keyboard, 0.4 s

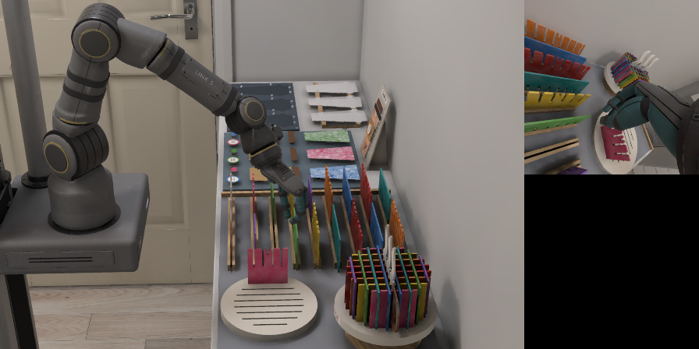R 55 868 1395, 2 100 2, 72 0 -69, 6, tips 12 30 105, 18 49 105, 4 48 105. Base. Camera 1811, 0 49 87, 100 0 0

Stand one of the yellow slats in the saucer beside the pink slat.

> d19 f9 w21 k1 q16
